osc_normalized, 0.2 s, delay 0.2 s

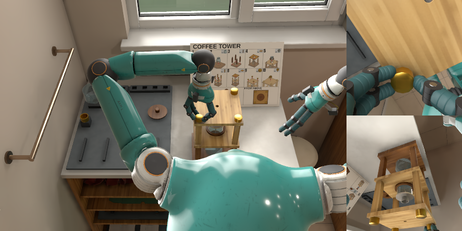R 328 -171 1133, 14 53 -84, -97 24 0, 126, tips 0 -75 146, 12 74 147, -12 74 147. L 319 124 1107, -2 2 -100, -45 -89 -1, 19, tips 0 18 145, 12 -18 146, -12 -18 147. Base. Camera -471 96 1971, 67 10 -74, 11 -99 -4

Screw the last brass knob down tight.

[0.000, 0.000, 0.000, 0.000, 0.000, 0.000, -1.00, 0.000, 0.000, 0.000, 0.000, 0.000, 0.000, 0.000, 0.000, 0.000, -0.001, 0.003, 0.000, -0.001, -0.001, -0.707, 0.93, 0.000, 0.000, 0.000, 0.000, 0.000, 0.000, 0.000, 0.000, 0.000, 0.000, 0.000, 0.000]
